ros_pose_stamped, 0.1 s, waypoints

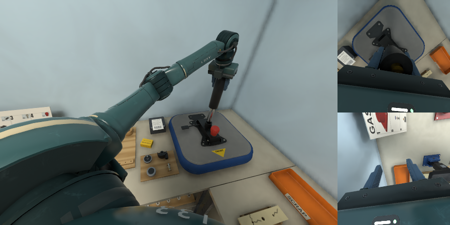R 466 -592 337, -1 0 -100, -85 53 1, 62. L 675 200 414, 35 -1 -94, -4 -100 -1, 49. Base. Head 40 37. Camera 98 56 647, 62 51 -60, 64 -77 0
right_pose: {position: {x: 0.4661, y: -0.5923, z: 0.3373}, orientation: {x: 0.484, y: -0.875, z: -0.002, w: 0.004}}
right_gripper: {position: 0.0623}
left_pose: {position: {x: 0.6753, y: 0.2004, z: 0.4137}, orientation: {x: 0.984, y: -0.020, z: 0.176, w: 0.001}}
left_gripper: {position: 0.0491}
base: {forward: 0.0000, left: 0.0000, turn_left: 0.000}
head: {pan: 0.692, tilt: 0.641}

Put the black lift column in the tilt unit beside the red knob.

right_pose: {position: {x: 0.4648, y: -0.5927, z: 0.3372}, orientation: {x: 0.485, y: -0.874, z: -0.002, w: 0.004}}
left_pose: {position: {x: 0.6753, y: 0.2004, z: 0.4077}, orientation: {x: 0.984, y: -0.016, z: 0.177, w: 0.002}}
left_gripper: {position: 0.0392}
base: {forward: -0.0001, left: 0.0000, turn_left: 0.000}
